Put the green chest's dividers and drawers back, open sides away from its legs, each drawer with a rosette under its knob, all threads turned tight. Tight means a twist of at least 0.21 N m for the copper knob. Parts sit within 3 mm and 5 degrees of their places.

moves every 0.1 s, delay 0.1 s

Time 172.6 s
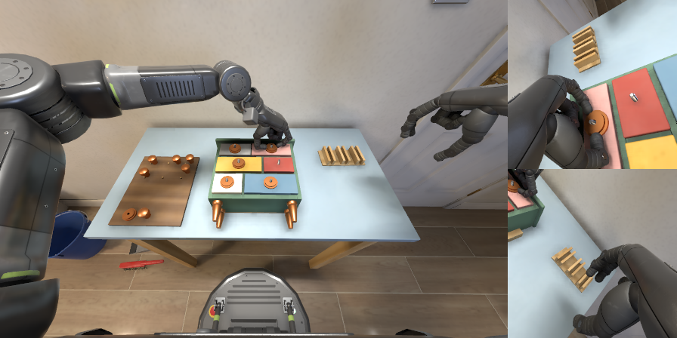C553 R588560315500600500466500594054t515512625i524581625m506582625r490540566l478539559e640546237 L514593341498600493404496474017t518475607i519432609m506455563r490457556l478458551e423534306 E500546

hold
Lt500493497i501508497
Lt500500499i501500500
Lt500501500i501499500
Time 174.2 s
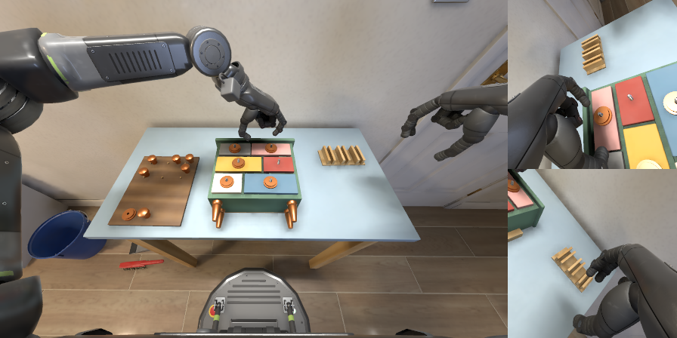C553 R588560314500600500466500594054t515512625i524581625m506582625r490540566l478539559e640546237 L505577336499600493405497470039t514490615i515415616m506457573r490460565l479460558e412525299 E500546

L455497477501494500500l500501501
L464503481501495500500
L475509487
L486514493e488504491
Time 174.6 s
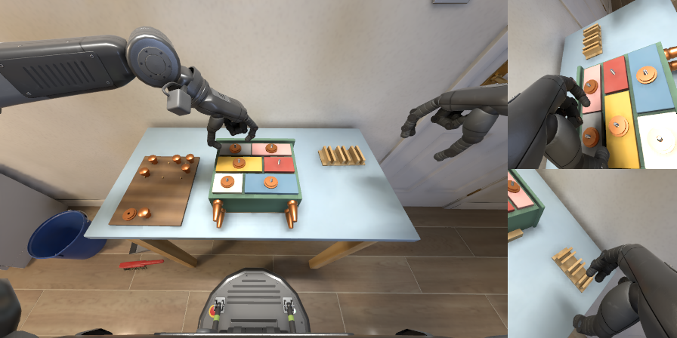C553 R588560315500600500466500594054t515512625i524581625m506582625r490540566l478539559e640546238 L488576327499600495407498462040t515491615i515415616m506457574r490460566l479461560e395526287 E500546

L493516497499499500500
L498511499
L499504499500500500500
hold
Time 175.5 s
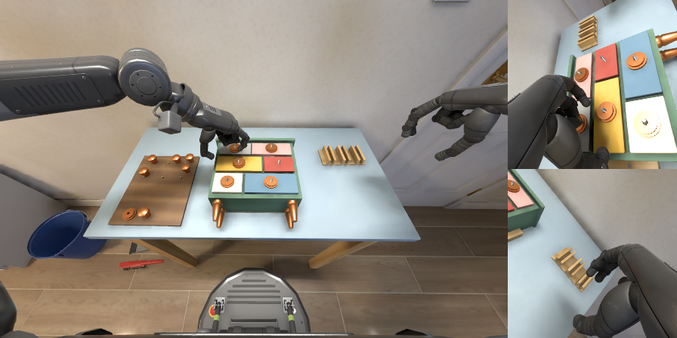C553 R588560314500600500466500594054t515512625i524581625m506582625r490540566l478539559e640546237 L484582325499600495408497461041t515491616i515414617m506457575r490460566l478461560e392527285 E500546

Lt496517506i505484506m499463546
Lt498514504i506488503m501441537
Lt502508501i505495500m502454517
Lt502504500i503497500m502472502
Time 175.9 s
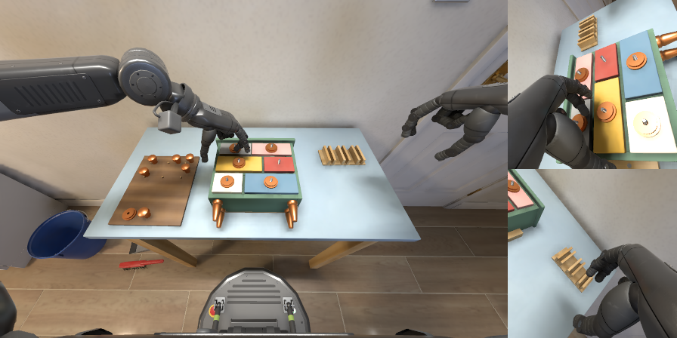C553 R588560314500600500466500594054t515512625i524581625m506582625r490540566l478539559e640546237 L484582325499600495408497461091t514510623i521396624m505411626r490460566l478461560e392527285 E500546

Lm500489500
Lm500494500
L498498499t499493501i500508501m500505500
L495493498t499489501i500513501m500511499
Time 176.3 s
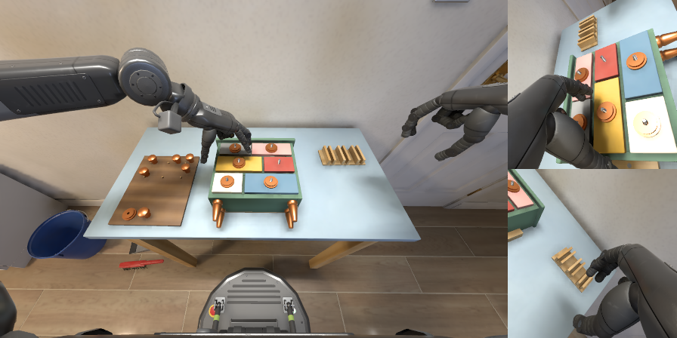C553 R588560314500600500466500594054t515512625i524581625m506582625r490540566l478539559e640546237 L484582325499600495408497461096t515512623i523394624m506394626r490460566l478461560e392527285 E500546

L490489495500499500500t500486501i500514501m500511500
L478492488501497500500t500488500i500512500m500512500
L464497482501495500500t500488500i500512500m500512500
L453501477501494500500t500487500i500511500m500512500e464511458
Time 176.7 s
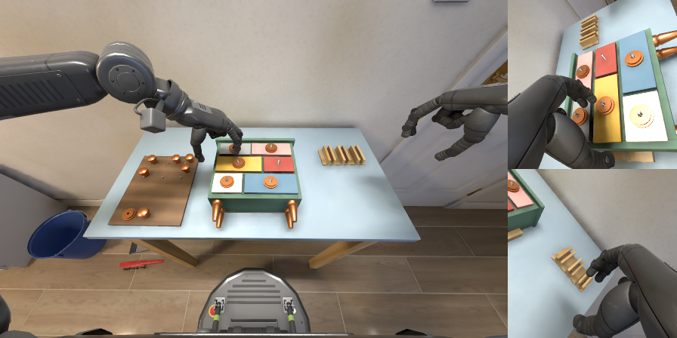C553 R588560314500600500466500594054t515512625i524581625m506582625r490540566l478539559e640546237 L478579322499600496409497459070t515496624i523412625m506410625r490460566l478461560e388527281 E500546

L448502474501493500500t500487500i500512500m500512500e461516449
L448504473501493500500t500499500i501500500m500505500e465522446
L448507473501493500500t500494499i500503499m500503499r500500499l500500499e469527442
L449509474501494500500t500499500i500503500m500502500r500500501
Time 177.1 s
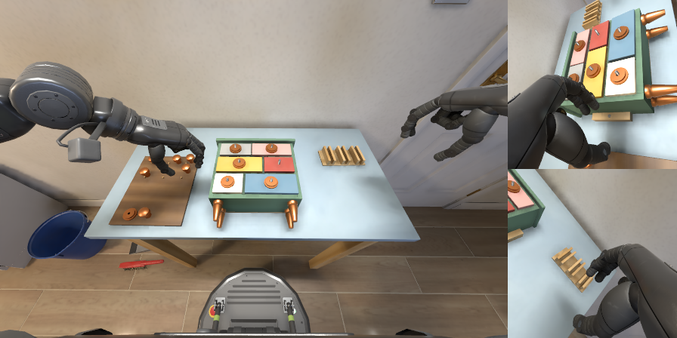C553 R588560315500600500466500594054t515512625i524581625m506582625r490540566l478539559e640546238 L458581312500600497414499450049t515485624i524421625m506422625r490460566l478461560e374534261 E500546

L449512475501494500500t500496500i500505500m500505500
L451518476501494501500t500497500i500503500r500500501l501500500
L455523478501494501500t500492499i500503499r500500499
L464529482500495501500t501483497i499508499m500506498r500500497l501499498
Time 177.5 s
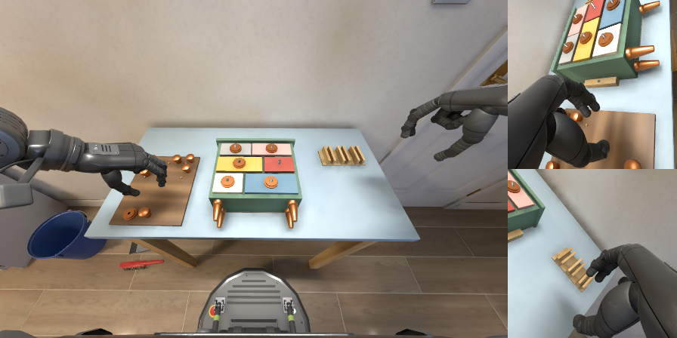C553 R588560315500600500466500594054t515512625i524581625m506582625r490540566l478539559e640546238 L437587302500600500418500442039t515480624i524426625m506426625r490460566l479461559e366549236 E500546

L472533486500496501500t500499500i500501500m500501500r500500499l500499500
L484531492t500506501i500498501m500499501r500500501l500500501e503515475
L493523497
L498513501
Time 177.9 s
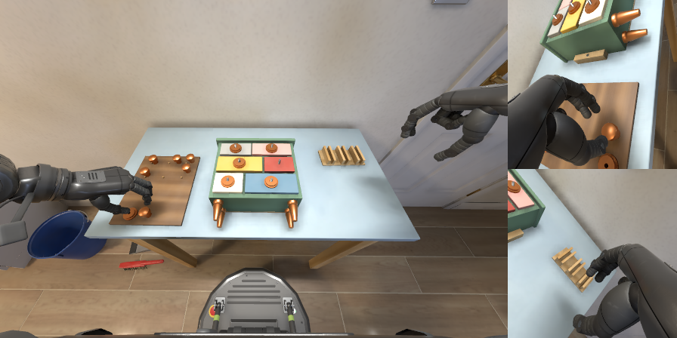C553 R588560315500600500466500594054t515512625i524581625m506582625r490540566l478539559e640546238 L427600296500600500421500439035t515477624i523428625m506427625r490460566l479461559e366558219 E500546

hold
hold
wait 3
L501500501
L502500502
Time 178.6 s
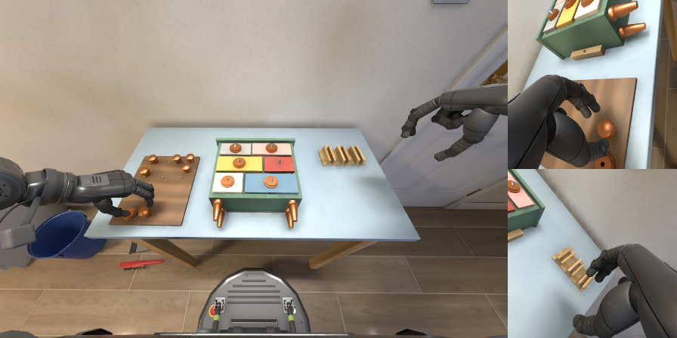C553 R588560315500600500466500594054t515512625i524581625m506582625r490540566l478539559e640546238 L427602297499600500421500439038t515480624i523427625m506427625r490460566l479461560e366558218 E500546

hold
hold
hold
L499506500500500499500
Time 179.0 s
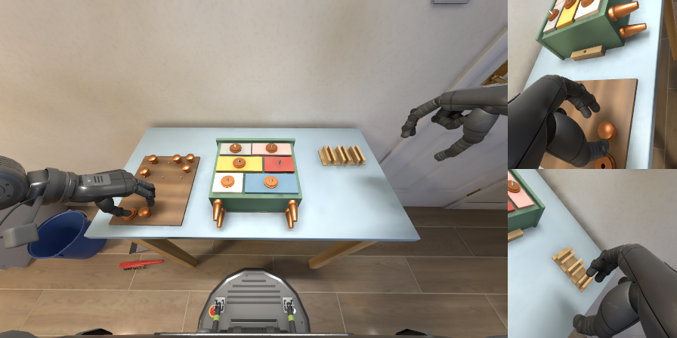C553 R588560315500600500466500594054t515512625i524581625m506582625r490540566l478539559e640546238 L428602297499600500421500439038t515480624i523427625m506427625r490460566l479461560e366558219 E500546

L499513500
L499517500
L500515500
L500510500
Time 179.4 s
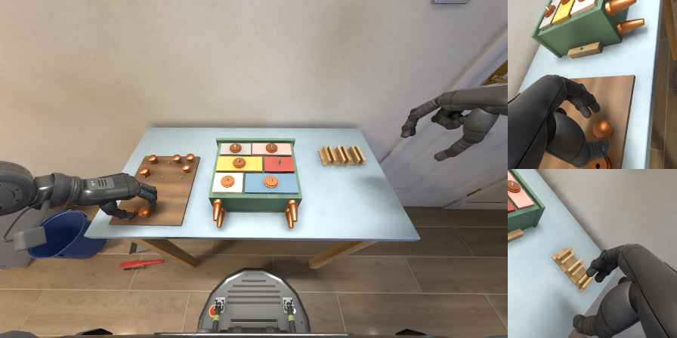C553 R588560315500600500466500594054t515512625i524581625m506582625r490540566l478539559e640546238 L427606297500600500421500439038t515480624i523427625m506427625r490460566l479461560e366558218 E500546

hold
hold
hold
Lt500495500i500505500m500505500
hold
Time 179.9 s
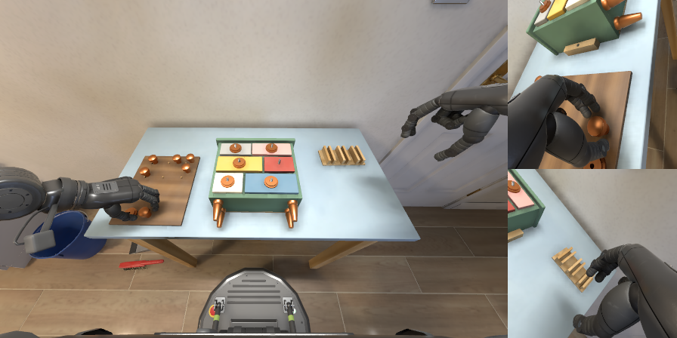C553 R588560315500600500466500594054t515512625i524581625m506582625r490540566l478539559e640546238 L427609297500600500421500439037t515480624i523427625m506427625r490460566l479461560e366558218 E500546

Lt500495500i500505500m500505500
Lt500496500i500505500m500505500
Lt500496500i500505500m500505500
Lt500496500i500506500m500506500
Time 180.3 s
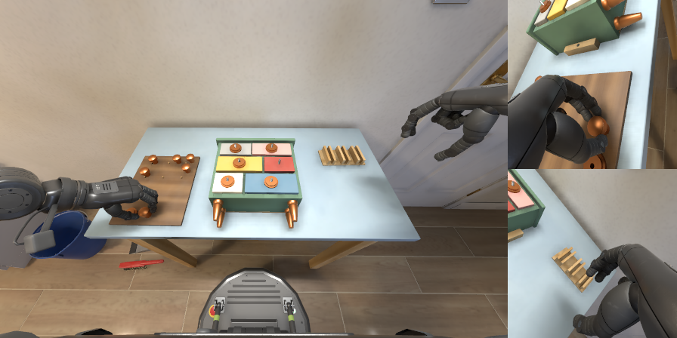C553 R588560315500600500466500594054t515512625i524581625m506582625r490540566l478539559e640546238 L427609297500600500421500439025t515474624i523434626m506434626r490460566l479461560e366558218 E500546

Lt500501500i500501500m500503500
Lt500495499i500502499m500502499r500500499
Lt501488497i499504498m500504498r500500497l500500498
Lt501484496i499506498m500505497
L500497501m500506497r500500497l501500497
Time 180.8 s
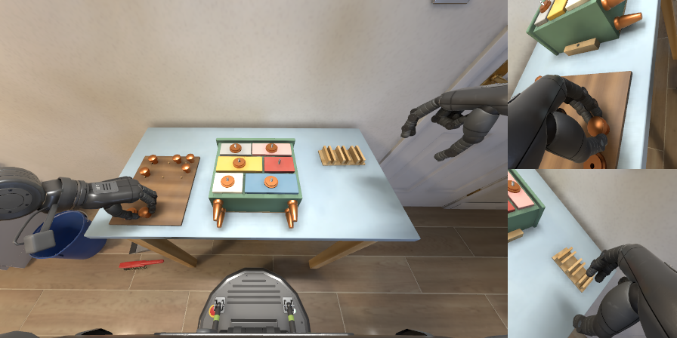C553 R588560315500600500466500594054t515512625i524581625m506582625r490540566l478539559e640546238 L427609297500600500421500439021t515472624i523436625m506436626r490460564l479461558e366558218 E500546

L500492500i499508498m500507497r500500497
L501481501l501499497
L503468501t501486496r500500497
L508457503
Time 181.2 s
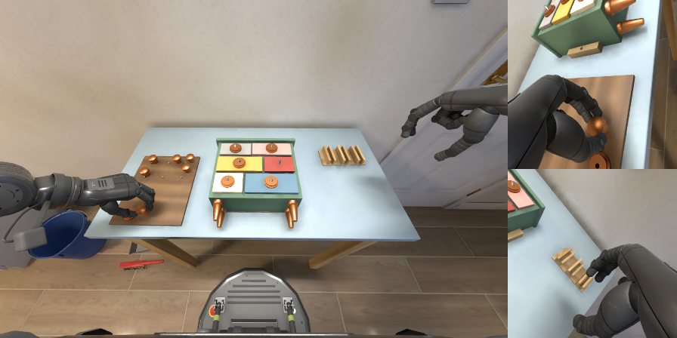C553 R588560315500600500466500594054t515512625i524581625m506582625r490540566l478539559e640546238 L428604297500600500421501439020t515472624i524437625m506436625r491460561l479460555e366558218 E500546

L514452503i499507498r500500497l500500498
L522454505499498500500
L530457507499496500500r499499498l500500498
L535465509500492500500
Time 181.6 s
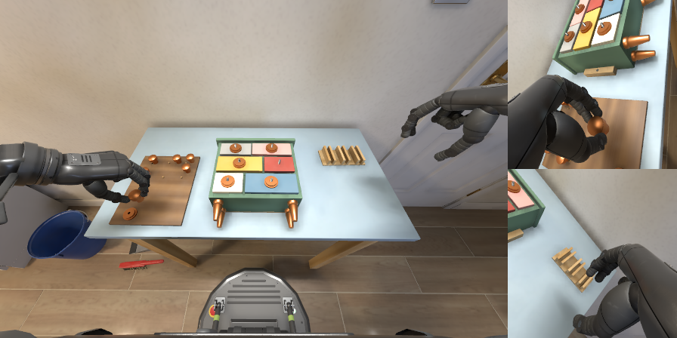C553 R588560315500600500466500594054t515512625i524581625m506582625r490540566l478539559e640546238 L435585298500600500422500437020t515472624i524437625m506436625r491460558l479460553e365554226 E500546

L538471509500488500500
L539478509500481500500r500499499l500499499e509465542
L539483509500475499500
L538487509500469499500
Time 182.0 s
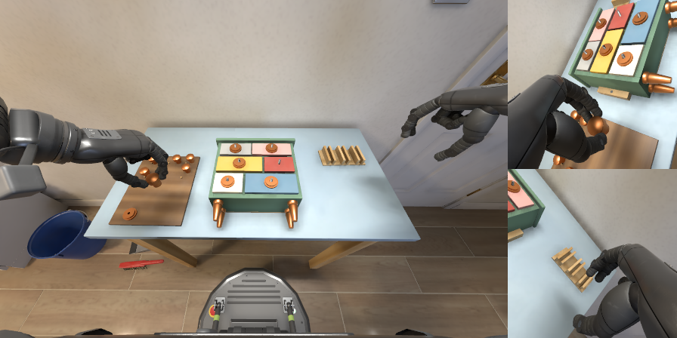C553 R588560315500600500466500594054t515512625i524581625m506582625r490540566l478539559e640546238 L450574302500600500436500423020t515472624i524437625m506436625r490459557l479459552e367542243 E500546

L537490508500465499500r500499499l500499499
L534492508500461500500
L532494507500457499500e557441552
L531495507500452499500e571440549
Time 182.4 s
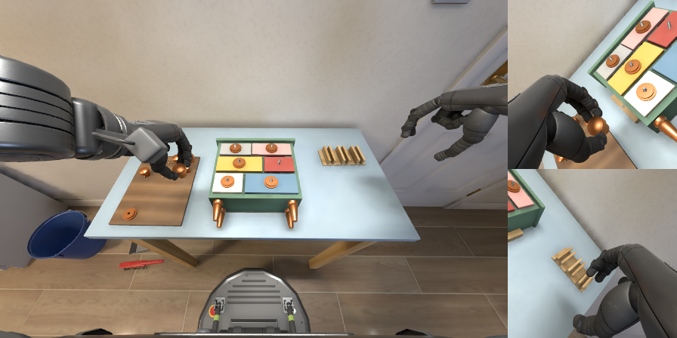C553 R588560315500600500466500594054t515512625i524581625m506582625r490540566l478539559e640546238 L464570305500600500481500402020t515472624i524437625m506436625r490458556l478458551e379523264 E500546

L531496507500446500500e584443544
L531497506500442500500e591456538
L529498506500440500500e588469528
L526499505500443500500e581472511
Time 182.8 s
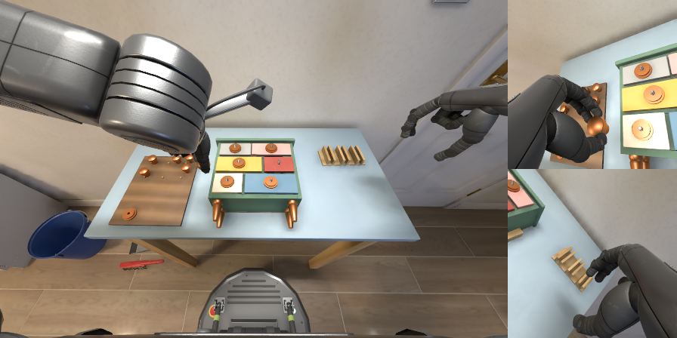C553 R588560315500600500466500594054t515512625i524581625m506582625r490540566l478539559e640546238 L477569308500600500554500416020t515472624i524437625m506436625r490458556l478458551e410501282 E500546

L521501504500450500500e565480503
L514503503501462500500e545492503
L507508501500479500500
L502511500500491499500
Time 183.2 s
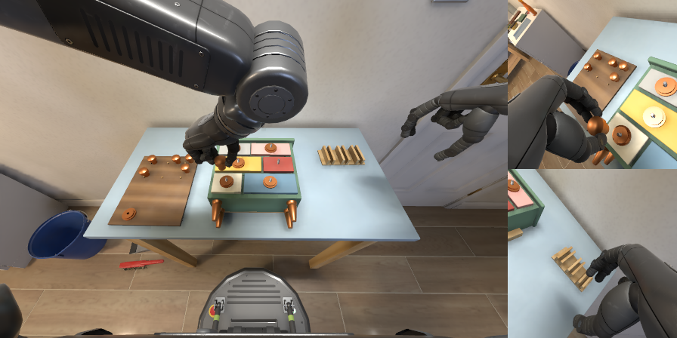C553 R587560315500600500466500594054t515512625i524581625m506582625r490540566l478539559e639546238 L484570310500600500594500465020t515472624i524437625m506436625r490458556l478458551e436493286 E500546

L499508500
hold
hold
hold
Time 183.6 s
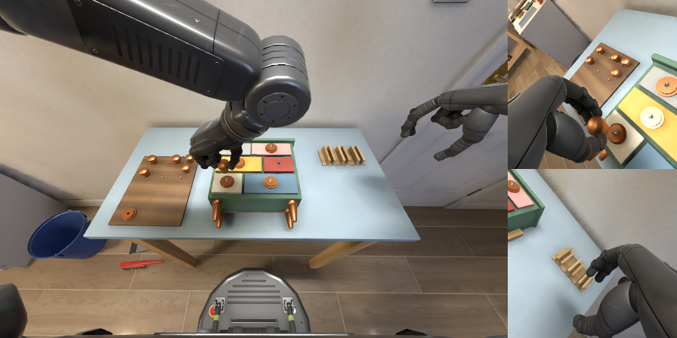C553 R588560315500600500466500594054t515512625i524581625m506582625r490540566l478539559e640546238 L485573310500600500595500469020t515472624i524437625m506436625r490458556l478458551e439494288 E500546

hold
hold
L498499498
hold
hold
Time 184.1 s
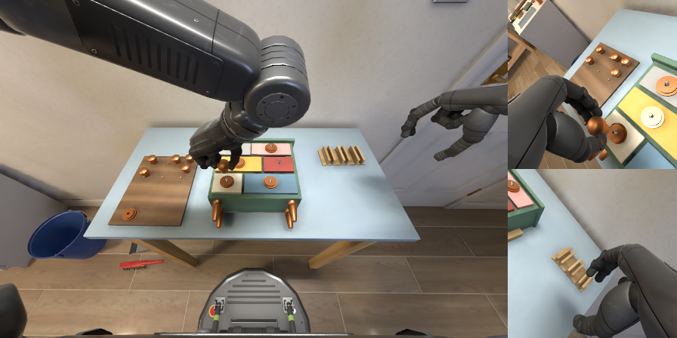C553 R588560315500600500466500594054t515512625i524581625m506582625r490540566l478539559e640546238 L485573310501600500595499469020t515472624i524437625m506436625r490458556l478458551e439494288 E500546

hold
L499510500500500501500
L500520500501500501500t502486496r499499500
L500519500501500501500
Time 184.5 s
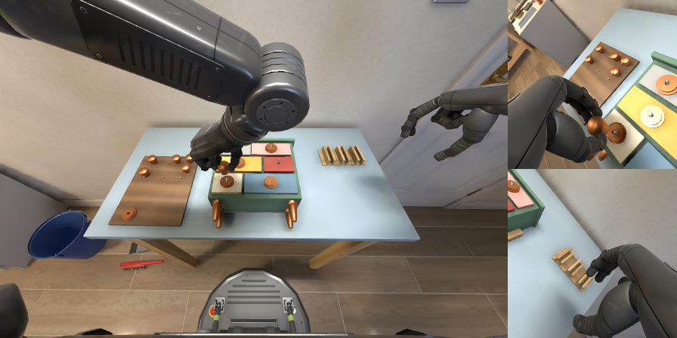C553 R588560315500600500466500594054t515512625i524581625m506582625r490540566l478539559e640546238 L485576310500600500595500469020t515472624i524437625m506436625r490458556l478458551e439495288 E500546

L500512500
L499507499
L498505499
L498506499
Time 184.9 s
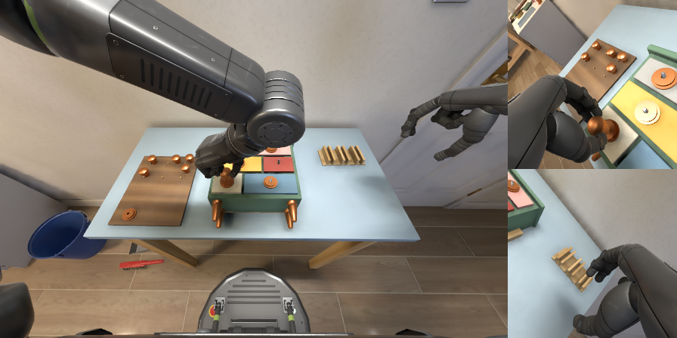C553 R588560315500600500466500594054t515512625i524581625m506582625r490540566l478539559e640546238 L485581310499600501595501469020t516472624i524437625m506436625r489457556l478458551e441497291 E500546

L499507500
hold
hold
L499501500
hold
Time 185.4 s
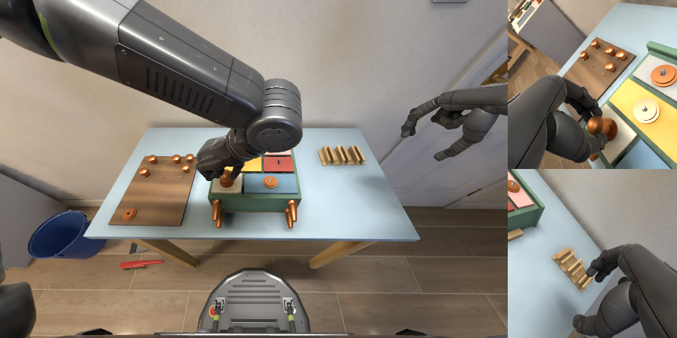C553 R588560315500600500466500594054t515512625i524581625m506582625r490540566l478539559e640546238 L485583310499600501595501469020t516472624i524437625m506436625r489457556l478458551e442498292 E500546

hold
L499501500500511500500t502481494i499509497m499509497
L499501500500525500500i499510497
L499501500500542500500t502480494e478496494
L499501500500555500500i498510497
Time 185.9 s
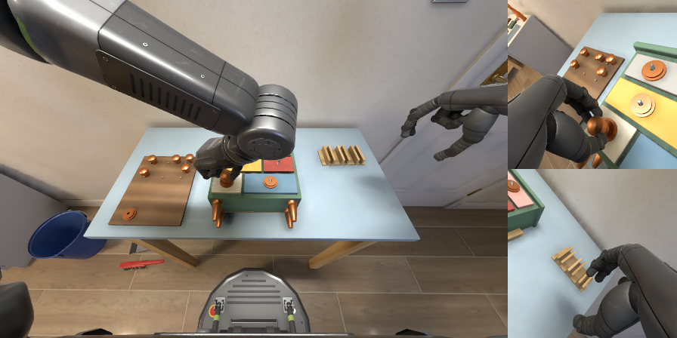C553 R588560315500600500466500594054t515512625i524581625m506582625r490540566l478539559e640546238 L485583310499600501586501449019t516471624i524437625m506437625r489457556l478458551e440498291 E500546

L499501500500562500500
L499501500500563500500e441511490
L499501500500564500500
L500501500500563500500e431528484
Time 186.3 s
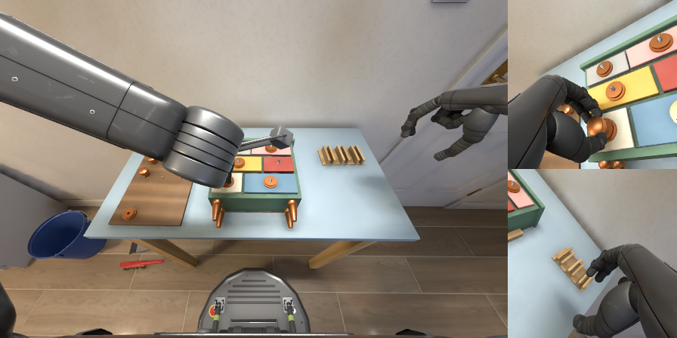C553 R588560315500600500466500594054t515512625i524581625m506582625r490540566l478539559e640546238 L485583310500600501518501402019t516471624i524437625m505437625r489457556l478458551e421500288 E500546

L500501500500557499500e441528481
L500501500500550499500e455521480
L500501500500545499500
L500501500501541499500
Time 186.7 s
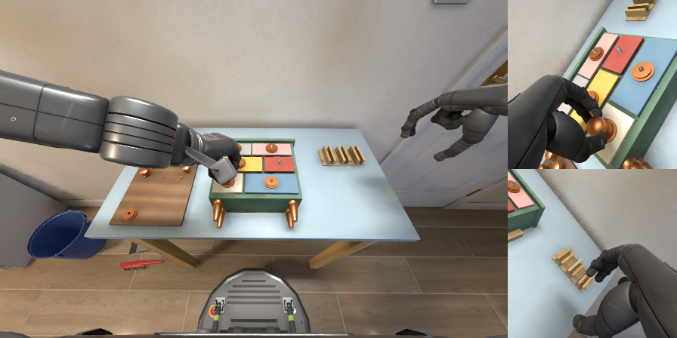C553 R588560315500600500466500594054t515512625i524581625m506582625r490540566l478539559e640546238 L486583310501600500445500416019t516471624i524437625m505437625r489457556l478458551e399509280 E500546

L500501500501538499500
L500501500500537500500e485526503
L500501501500539500500e488541512
L499501501500541499500e492556519
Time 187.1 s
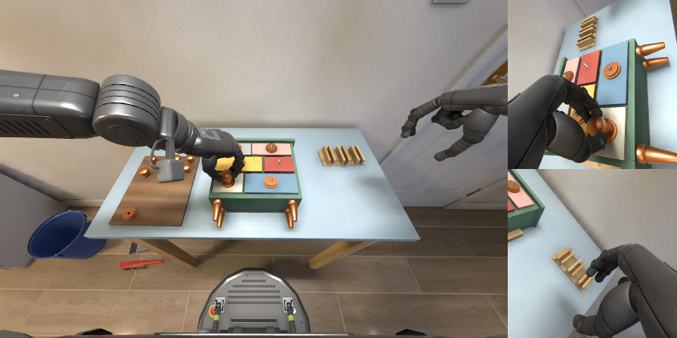C553 R588560315500600500466500594054t515512625i524581625m506582625r490540566l478539559e640546238 L486583310500600500410500456019t516471624i524437625m505437625r489457556l478458551e390518278 E500546

L499501500500542499500e499554521
L499501500499547500500
L499501500499552500500
L499501500500557500500t499481494
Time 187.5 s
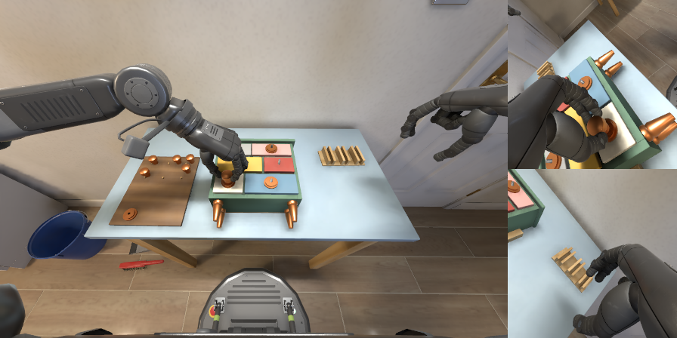C553 R588560315500600500466500594054t515512625i524581625m506582625r490540566l478539559e640546238 L486583310500600499401500517019t517471624i524437625m505437625r489457556l478458551e390537286 E500546

L499501500500561499500e541513533
L499501499500563500500
L499501499499564500500e552505530
L499501500499550500500
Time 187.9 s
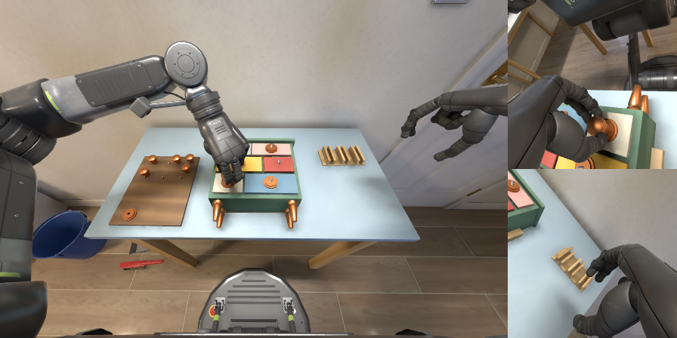C553 R588560315500600500466500594054t515512625i524581625m506582625r490540566l478539559e640546237 L485583310500600500447500585019t516471624i524437625m505437625r489457556l478458551e405543299 E500546

L499501499499527500500
L499501499500508500500
hold
hold
